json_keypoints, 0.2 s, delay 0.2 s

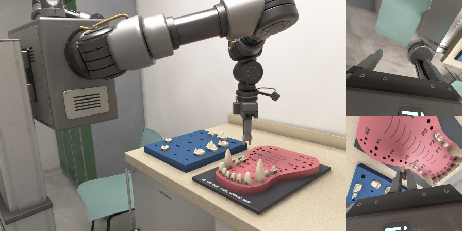R 499 -348 116, 0 0 -100, -72 -70 0, 14. L 414 457 268, 0 0 -100, 0 -100 0, 110. Base. Camera -233 -853 400, 62 75 -23, 76 -65 -5
{"right": {"points": [499.0, -347.9, 236.1, 511.3, -335.8, 116.1, 486.9, -359.6, 116.0]}, "left": {"points": [413.7, 457.2, 387.9, 413.6, 392.2, 267.9, 413.8, 522.2, 267.9]}, "base": [0.0, 0.0, 0.000]}

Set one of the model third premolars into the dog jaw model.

{"right": {"points": [496.7, -438.7, 220.6, 502.0, -430.4, 100.6, 491.9, -447.6, 100.7]}, "left": {"points": [413.5, 457.0, 388.0, 413.4, 392.1, 268.0, 413.6, 522.1, 268.0]}}
